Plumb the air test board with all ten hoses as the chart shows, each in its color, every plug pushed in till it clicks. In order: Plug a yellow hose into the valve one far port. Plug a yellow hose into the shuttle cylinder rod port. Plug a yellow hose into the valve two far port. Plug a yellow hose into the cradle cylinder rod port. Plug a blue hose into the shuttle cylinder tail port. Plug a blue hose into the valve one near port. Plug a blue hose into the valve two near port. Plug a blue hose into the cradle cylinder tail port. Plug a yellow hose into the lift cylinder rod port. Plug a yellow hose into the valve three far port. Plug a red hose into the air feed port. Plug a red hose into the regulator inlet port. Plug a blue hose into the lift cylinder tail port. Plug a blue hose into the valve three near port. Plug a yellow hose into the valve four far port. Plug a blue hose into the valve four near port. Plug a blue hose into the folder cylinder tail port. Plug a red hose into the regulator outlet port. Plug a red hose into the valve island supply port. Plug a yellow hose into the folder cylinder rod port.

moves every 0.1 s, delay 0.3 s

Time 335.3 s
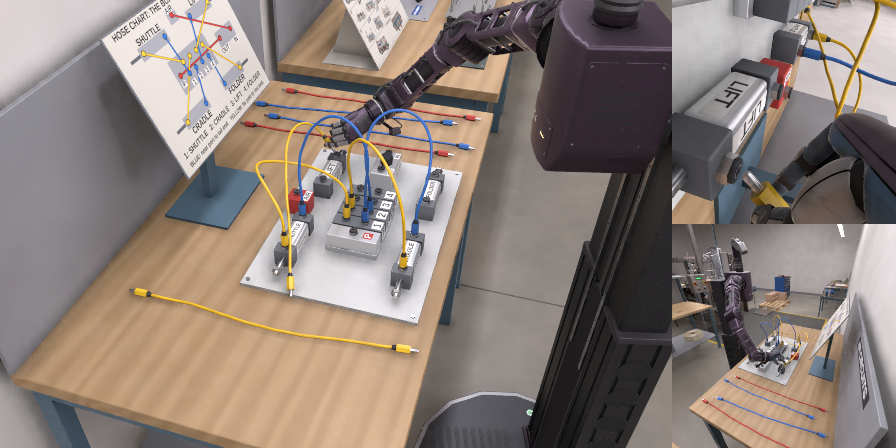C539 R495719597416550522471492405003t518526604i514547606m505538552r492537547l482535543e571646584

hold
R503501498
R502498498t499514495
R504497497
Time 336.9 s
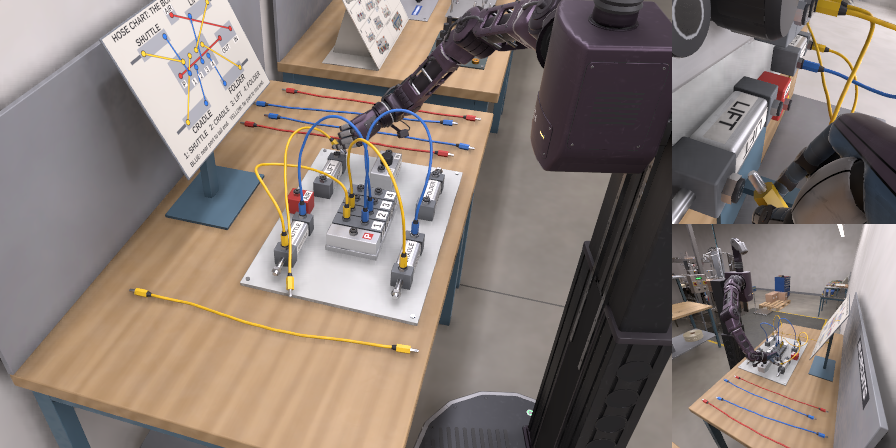C539 R500719595416550522471492405003t516527604i513548606m505538552r492537547l482535543e576644587

hold
hold
hold
Ri503483493
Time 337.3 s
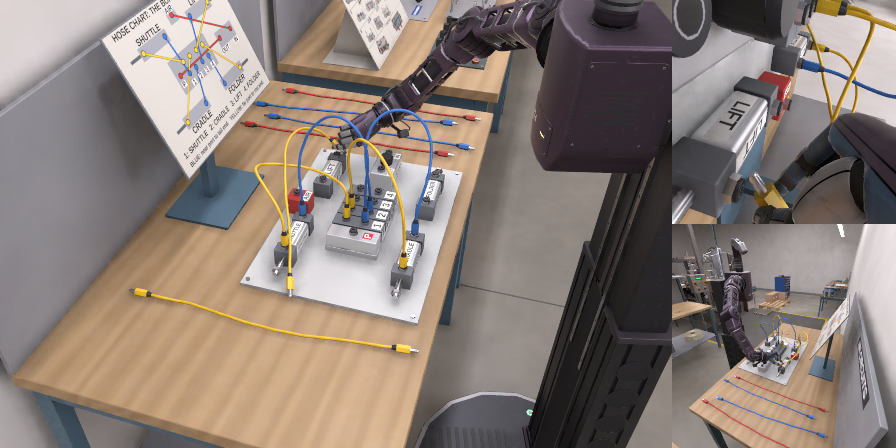C539 R500719595416550522471492405003t515527604i513548606m505538552r492537547l482535543e576644587

hold
hold
hold
hold
hold
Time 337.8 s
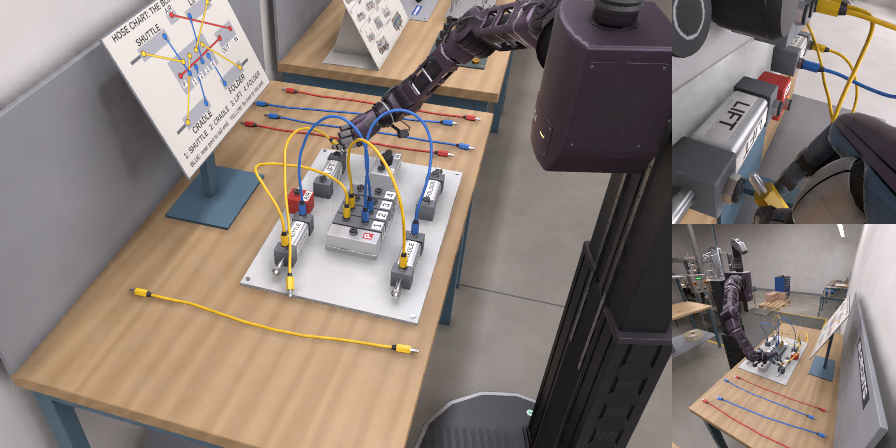C539 R500719595416550522471492405003t515527604i513547606m505538552r492537547l482535543e576644587

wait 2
R496498500
R491497502
R488496502
R488496502
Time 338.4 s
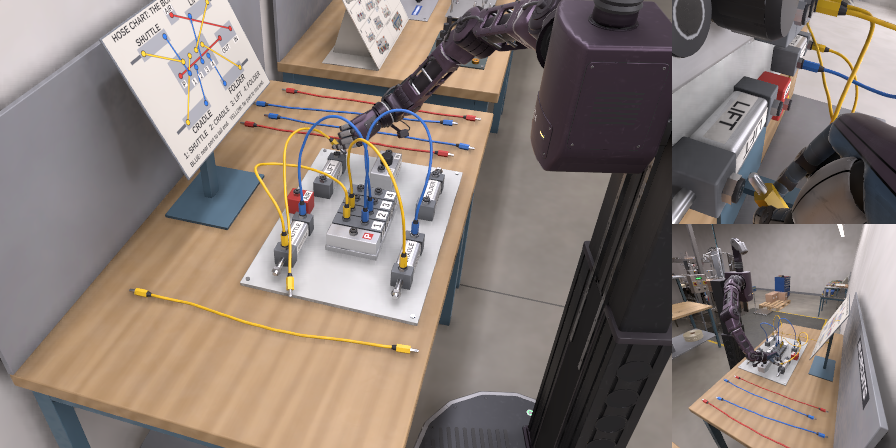C539 R499719595416550522471492405004t515527604i513547606m505538552r492537547l482535543e575644586

R493497501
hold
hold
hold
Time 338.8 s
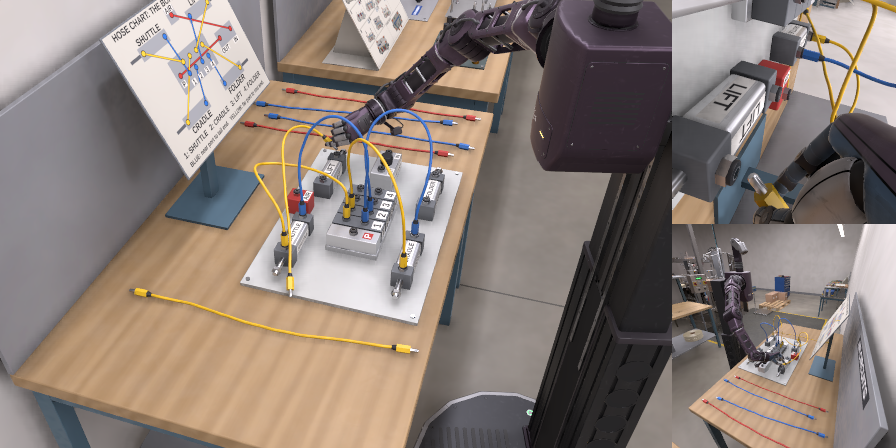C539 R495718597416550522471492405004t515527604i513547606m505538552r492537547l482535543e572645585

hold
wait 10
R499502499
R498504500
hold
